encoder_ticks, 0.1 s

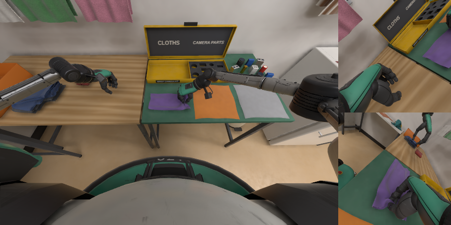R joints 71 36 -98 74 118 -43 -70, 484 -83 14, -1 3 -100, 5 100 3, 0, tips 16 28 124, 21 43 123, 6 42 123, -13 47 121, -28 49 110. L joints 34 71 -45 112 55 -51 25, 482 290 129, 0 1 -100, -97 26 0, 27, tips 15 -26 124, 21 -67 126, 4 -67 125, -13 -68 122, -27 -70 109. Torso joints 327. Base. Head 0 57. Camera 89 0 567, 50 0 -87, 0 -100 0
2854,2460,927,2893,3393,1557,1257,0,16,28,124,21,43,123,6,42,123,-13,47,121,-28,49,110,2439,2858,1532,3319,2678,1469,2335,27,15,-26,124,21,-67,126,4,-67,125,-13,-68,122,-27,-70,109,327,0,0,2048,2049,2699

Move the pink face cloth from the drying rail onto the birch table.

2849,2456,930,2887,3397,1558,1250,0,18,56,114,19,32,117,5,39,121,-13,47,122,-28,49,110,2440,2857,1532,3317,2678,1469,2333,26,14,-26,124,21,-67,126,4,-67,125,-13,-67,122,-27,-70,110,327,0,0,2048,2048,2699
